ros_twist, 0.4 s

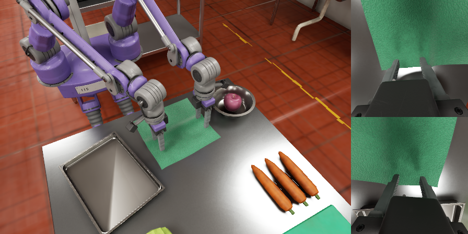R 519 102 844, 0 0 -100, 100 9 0, 43. L 502 292 844, 0 0 -100, -100 -9 0, 43. Camera 1007 -34 1576, -59 25 -77, 43 90 -4

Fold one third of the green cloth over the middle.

right_twist: {linear: {x: -0.006, y: -0.001, z: -0.039}, angular: {x: 0.00, y: 0.00, z: 0.00}}
right_gripper: {position: 0.043}
left_twist: {linear: {x: -0.003, y: -0.001, z: -0.037}, angular: {x: 0.00, y: 0.00, z: -0.02}}
left_gripper: {position: 0.043}
